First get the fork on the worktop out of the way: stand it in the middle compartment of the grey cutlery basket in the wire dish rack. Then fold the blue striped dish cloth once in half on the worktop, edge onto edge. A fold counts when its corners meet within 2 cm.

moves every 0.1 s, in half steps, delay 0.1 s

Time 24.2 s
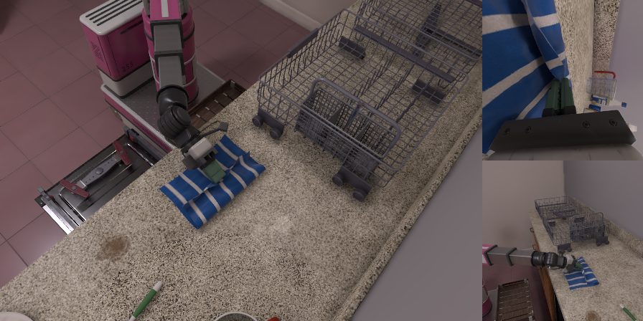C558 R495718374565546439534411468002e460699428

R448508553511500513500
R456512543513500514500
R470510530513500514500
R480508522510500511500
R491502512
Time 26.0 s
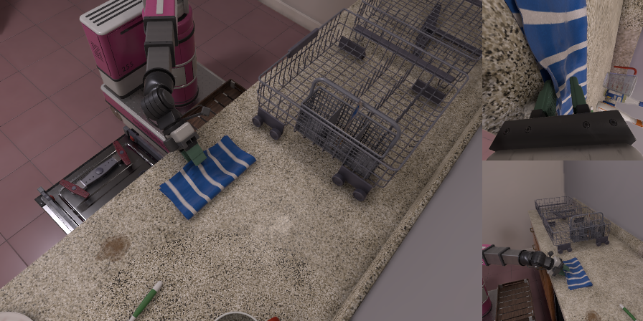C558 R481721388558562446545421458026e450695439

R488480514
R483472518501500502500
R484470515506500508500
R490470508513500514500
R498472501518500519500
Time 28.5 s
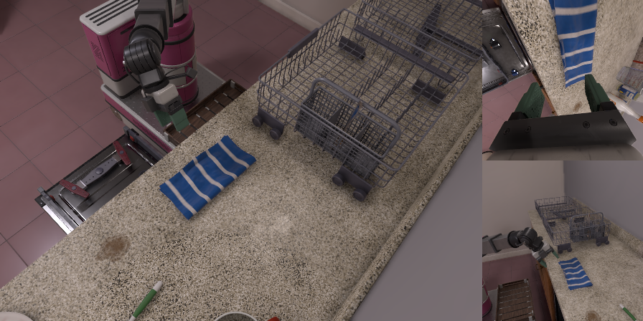C558 R464697402536584460563446444070e445664445

R491490510498500500500
R497496503
hold
hold
hold
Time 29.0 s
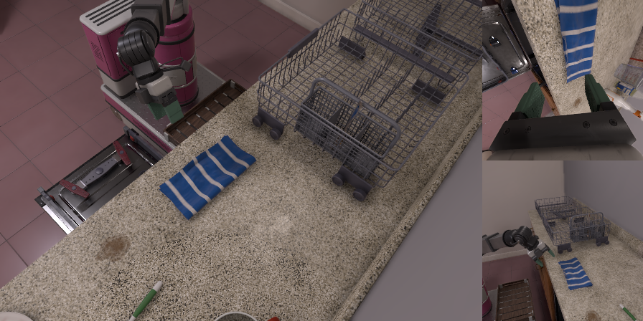C558 R462694405536583459563445445070e442663449

hold
hold
hold
hold
hold
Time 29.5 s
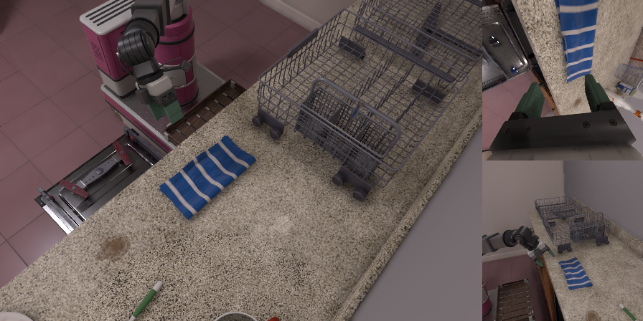C558 R461694405536583459563445445070e442663448

done
